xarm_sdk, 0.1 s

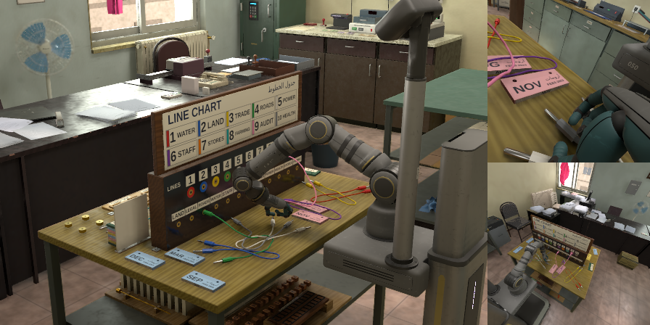R 466 -4 35, 19 -40 -90, -90 -43 0, 15, tips 14 20 91, 14 59 91, 5 36 62. Base. Camera -736 1706 942, 59 -74 -32, -79 -62 -1
arm.set_servo_cartesian([465.7, -4.1, 34.8, 180.0, -26.4, -64.5])
arm.set_gripper_position(154)
arm.move_thumb(14.2, 20.3, 90.5)
arm.move_index(14.2, 58.6, 91.1)
arm.move_middle(5.5, 36.4, 62.0)
base.move(0.0, 0.0, 0.0)

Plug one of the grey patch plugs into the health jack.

arm.set_servo_cartesian([439.9, 11.6, 33.7, 179.6, -29.1, -71.4])
arm.move_thumb(13.4, 20.0, 90.0)
arm.move_index(13.9, 58.0, 90.9)
arm.move_middle(5.5, 36.4, 62.1)
